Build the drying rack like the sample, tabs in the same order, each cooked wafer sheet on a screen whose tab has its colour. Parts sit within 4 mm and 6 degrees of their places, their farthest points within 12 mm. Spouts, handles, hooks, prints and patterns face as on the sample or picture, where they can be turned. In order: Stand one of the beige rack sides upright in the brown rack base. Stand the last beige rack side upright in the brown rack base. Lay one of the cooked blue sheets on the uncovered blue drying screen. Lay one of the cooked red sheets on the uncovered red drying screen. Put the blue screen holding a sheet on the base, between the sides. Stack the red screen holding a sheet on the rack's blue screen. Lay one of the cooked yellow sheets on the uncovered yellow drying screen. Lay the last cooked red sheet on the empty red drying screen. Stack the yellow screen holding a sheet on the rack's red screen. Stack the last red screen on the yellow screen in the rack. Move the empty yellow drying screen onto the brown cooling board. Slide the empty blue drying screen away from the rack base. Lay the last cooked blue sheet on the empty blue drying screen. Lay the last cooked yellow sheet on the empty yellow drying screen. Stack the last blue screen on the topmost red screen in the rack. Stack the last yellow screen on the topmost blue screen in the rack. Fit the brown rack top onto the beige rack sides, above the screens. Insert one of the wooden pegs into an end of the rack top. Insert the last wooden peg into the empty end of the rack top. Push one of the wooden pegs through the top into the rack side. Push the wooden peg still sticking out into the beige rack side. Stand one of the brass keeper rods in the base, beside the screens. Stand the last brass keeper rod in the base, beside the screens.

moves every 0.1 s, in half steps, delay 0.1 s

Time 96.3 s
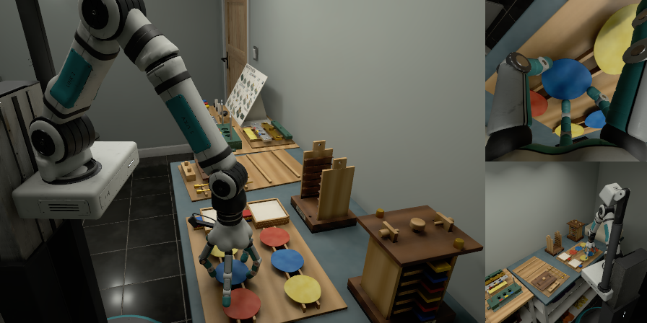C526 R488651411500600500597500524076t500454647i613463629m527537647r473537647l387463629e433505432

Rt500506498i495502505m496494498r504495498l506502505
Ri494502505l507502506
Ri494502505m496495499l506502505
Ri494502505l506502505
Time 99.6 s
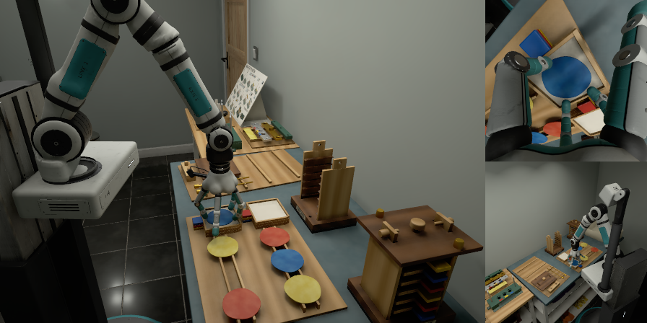C526 R479649469498600499597502524078t500453646i609465633m528538647r472538646l390464632e428500459

R499486497i503499497
R500464494l496499496
R513458473i504499496l497499497
R533470438
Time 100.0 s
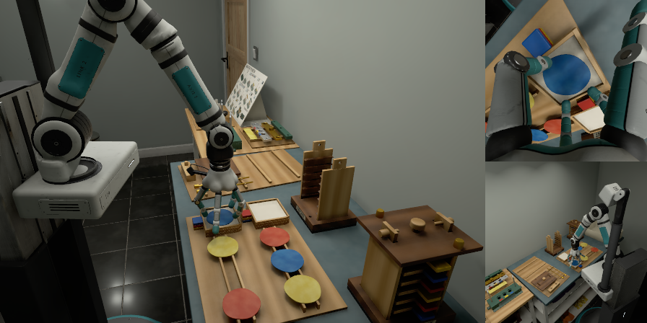C526 R479646468498600499597502524079t500453646i610464632m528538647r472538646l389464631e425498458

R549488407
R553498390501500498500
R546502381
R537504375
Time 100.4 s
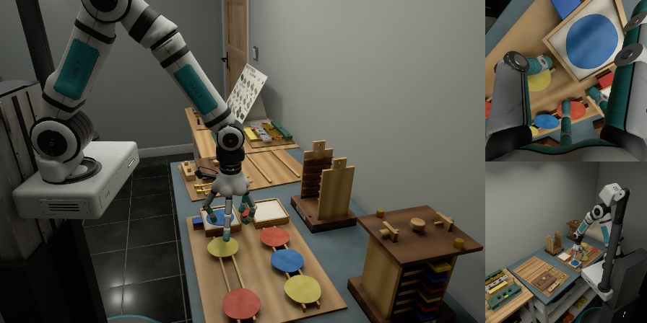C526 R489642451498600500597502524079t500453646i611464631m528538647r472538646l389464631e427499451

R527504373
R519504372499500497500
R511504371
R503506370
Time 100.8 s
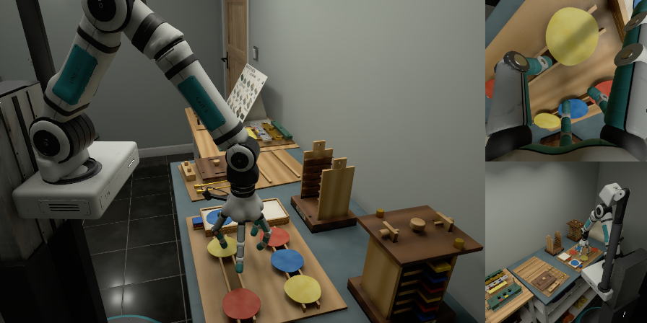C526 R496643424499600501597501524079t500453646i611464631m528538647r472538646l389464631e432503439

R495506374499500497500
R488506382
R484504402
R486502430
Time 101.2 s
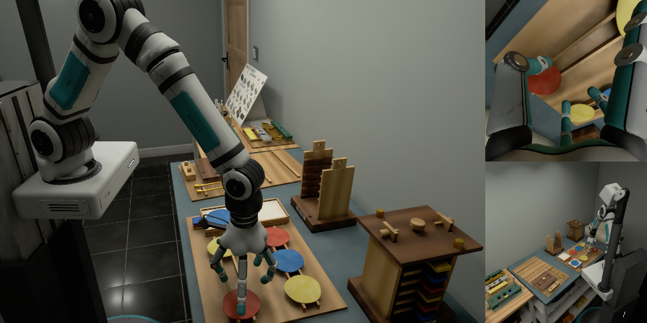C526 R496645397500600501597500524079t500453646i611464631m528538647r472538646l389464631e433507427

R490500460
hold
R499498497
hold
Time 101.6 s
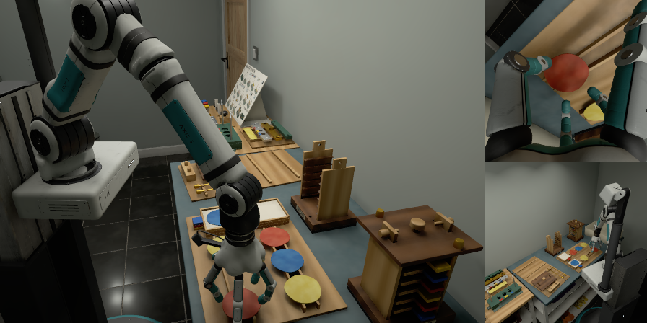C526 R494645387500600501597500524079t500453646i611464631m528538647r472538646l389464631e433509422

hold
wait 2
R499498504
hold
hold
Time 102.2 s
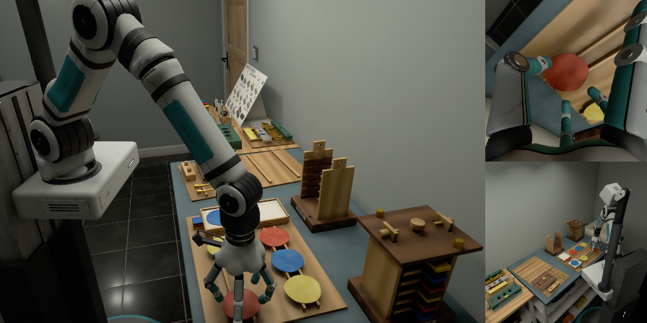C526 R494645387500600500597500524079t500453646i611464631m528538647r472538646l389464631e433509422

hold
R498512499t500496500m502503500r498503500
R498526499500502500500t500495500m503504500r497504500
R499528502
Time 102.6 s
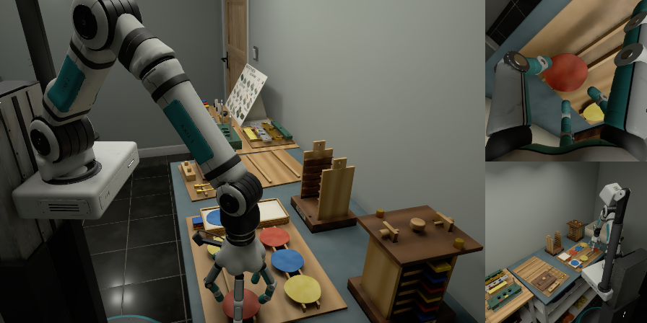C526 R494646387500600500597500524080t500452646i611464631m528538647r472538646l389464631e434509422

R499522502m501502500
R497512501
hold
R498498499
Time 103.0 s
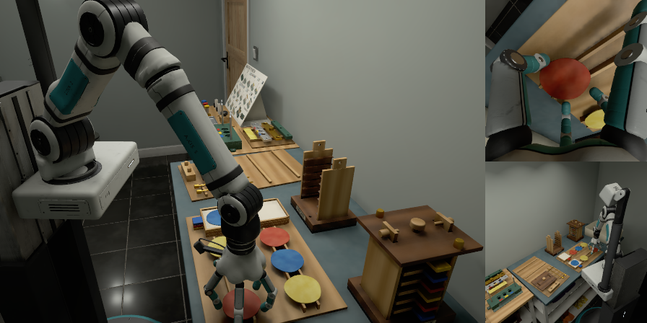C526 R494651387500600500597500523088t500448646i611464631m530542647r470542646l389464631e436512420

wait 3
Rt500503500i502499498m498497500r502497500l498500498
Rt500507500m496494500r504495500
Rt500510500m494492500r506492500
Rt500511500m493491500r507491500l498499498
